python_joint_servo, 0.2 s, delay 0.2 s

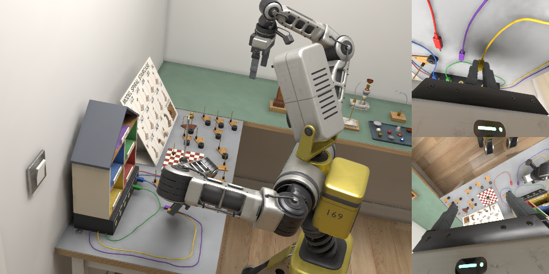R joints -6 143 43 88 -33 112 -146, 313 -255 474, 0 0 -100, 0 100 0, 110. L joints 101 22 -118 116 64 -73 115, 425 80 49, 41 11 -91, -25 97 0, 12. Torso joints 365. Base. Camera -43 1219 1142, 27 -80 -54, -91 -39 12
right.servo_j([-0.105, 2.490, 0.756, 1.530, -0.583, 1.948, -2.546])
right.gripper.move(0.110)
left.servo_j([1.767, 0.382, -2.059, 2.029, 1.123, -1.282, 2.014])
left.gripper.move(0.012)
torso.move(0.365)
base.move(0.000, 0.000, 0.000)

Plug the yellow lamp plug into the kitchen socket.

right.servo_j([-0.105, 2.489, 0.756, 1.532, -0.583, 1.947, -2.545])
left.servo_j([1.732, 0.299, -2.011, 1.651, 1.236, -1.201, 1.719])
left.gripper.move(0.000)
